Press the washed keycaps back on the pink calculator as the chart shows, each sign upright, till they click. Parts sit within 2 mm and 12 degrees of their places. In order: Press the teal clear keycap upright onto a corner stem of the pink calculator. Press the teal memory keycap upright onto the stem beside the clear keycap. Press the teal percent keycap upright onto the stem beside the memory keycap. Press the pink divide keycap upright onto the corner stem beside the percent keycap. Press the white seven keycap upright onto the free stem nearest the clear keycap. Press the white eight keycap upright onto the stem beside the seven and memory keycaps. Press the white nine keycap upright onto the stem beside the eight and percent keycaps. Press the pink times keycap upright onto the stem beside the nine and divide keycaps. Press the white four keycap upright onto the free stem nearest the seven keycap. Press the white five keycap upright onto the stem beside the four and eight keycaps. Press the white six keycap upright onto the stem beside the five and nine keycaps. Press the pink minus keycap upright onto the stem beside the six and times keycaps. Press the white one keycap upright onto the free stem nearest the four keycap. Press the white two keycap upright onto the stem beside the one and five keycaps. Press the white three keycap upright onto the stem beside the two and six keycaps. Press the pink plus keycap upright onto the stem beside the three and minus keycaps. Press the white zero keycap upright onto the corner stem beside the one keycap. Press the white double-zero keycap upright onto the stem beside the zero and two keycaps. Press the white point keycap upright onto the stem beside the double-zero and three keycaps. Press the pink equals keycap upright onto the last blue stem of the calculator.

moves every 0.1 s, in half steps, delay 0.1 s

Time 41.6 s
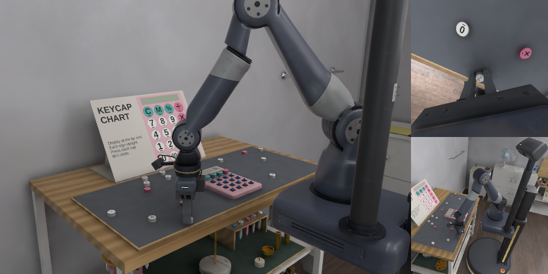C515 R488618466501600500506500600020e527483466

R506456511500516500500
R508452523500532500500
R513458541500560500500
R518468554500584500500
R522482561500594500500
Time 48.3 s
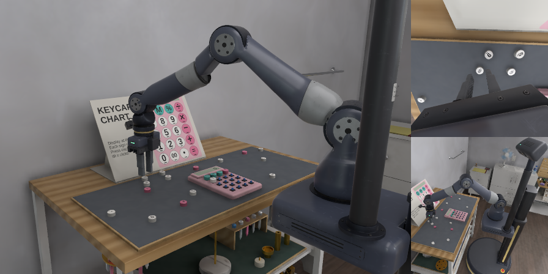C515 R451609528500600500548500588030e516505497

R502498499500500500500
R502500499
R502512499
R503524501
R503532501
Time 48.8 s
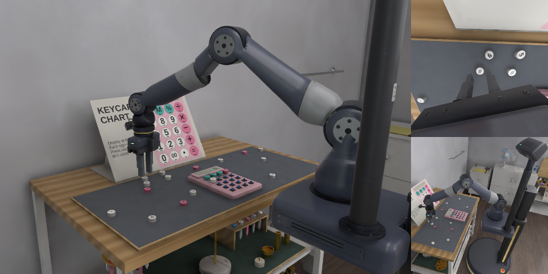C515 R451610528500600500548500588030e516506498

R502534499
R502528499
R502516499501500502470
R503508501
hold
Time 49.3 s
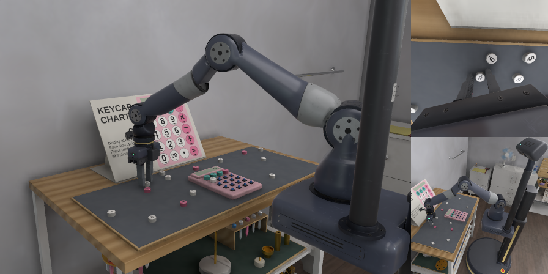C515 R450618528500600500548500588026e514510499

hold
R502498499
R502484499
R504468500500502500500
R516454500500516500500
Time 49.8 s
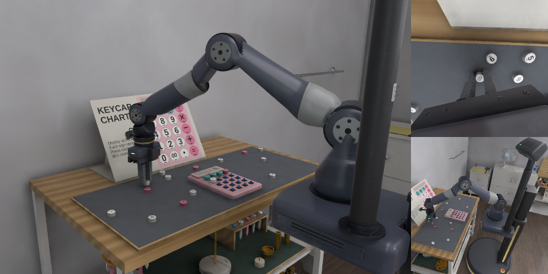C515 R450616528500600500548500588020e514509498

R530448500500532500500
R550454500500558500500
R567468502499582498500
R578480501498594501500
R580490500498598501500
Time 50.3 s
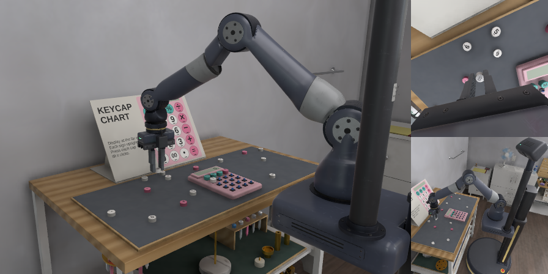C515 R462606528500600500585500553020e522497497

R581494501500598500500
R581498501499598498500
R580498500500598500500
R580500500500598500500
R578500501500598500500
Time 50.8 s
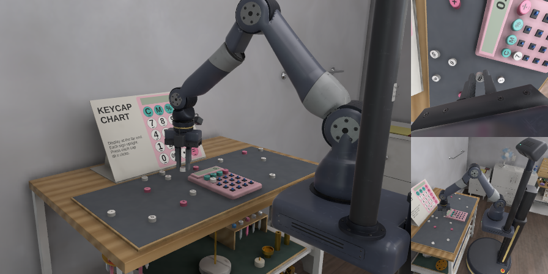C515 R483605528500600500593500464020e533486497

R581500501499600498500
R581500501499598498500
R578502501500596500500
R568504499500584500500
R557504500500570500500
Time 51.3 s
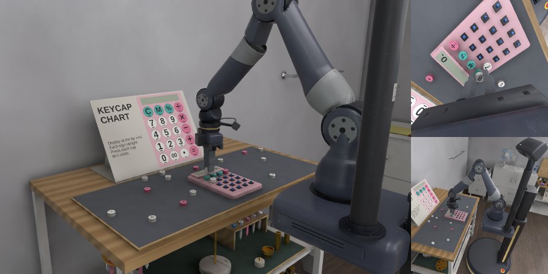C515 R504606529500600500528500404020e544479498

R539502501500550500500
R525502500500530500500
R512500500501514497500
hold
R500498500500500500500
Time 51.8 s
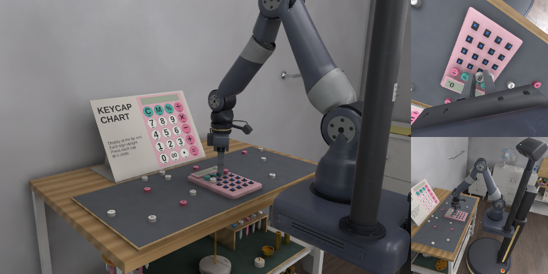C515 R512606529501600500495500400020e548477498

hold
hold
R502508499500498500500
R502518499500496500500
R502522499
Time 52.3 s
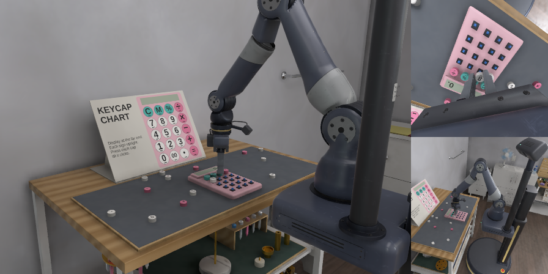C515 R512608529500600500497500400020e547478499

R502520499
R503516501
R503514501
R502516499
R502518499
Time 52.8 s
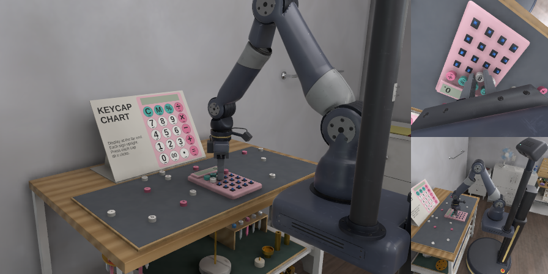C515 R512613529500600500497500400020e544480501

R502518499
hold
hold
R502508499
R502502499500500500510
R502500499500500500506
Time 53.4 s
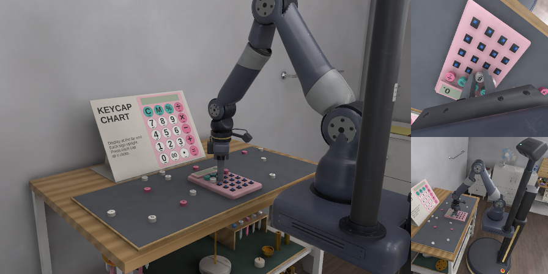C515 R512613529500600500497500400026e544480501

R500496500
R501482502
R498470501500498500504
R485468501500494500500
R465474503500486500500
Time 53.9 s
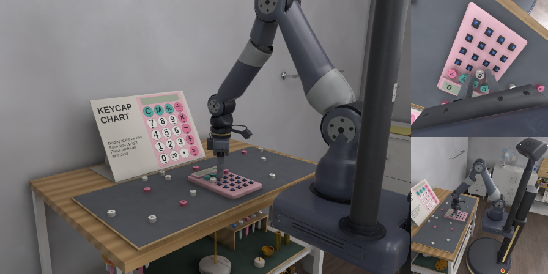C515 R510609529500600500499500400030e546478499

R435480511500474500500
R407486514500466500500
R391492517500460500500
R389496518500458500500
R389500518500458500500
